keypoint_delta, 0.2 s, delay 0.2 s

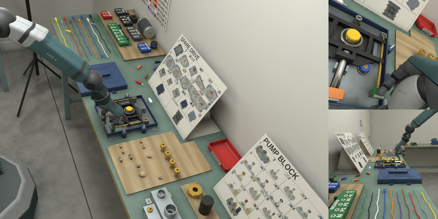R -98 1054 1050, -23 97 2, 97 23 -6, 11, tips 15 27 124, 16 62 124, 6 44 75. Base. Camera 1109, 8 67 74, 99 -12 0

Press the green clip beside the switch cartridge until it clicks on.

R498495500491498499501502499t500500500i498512503m500500500 B500500500
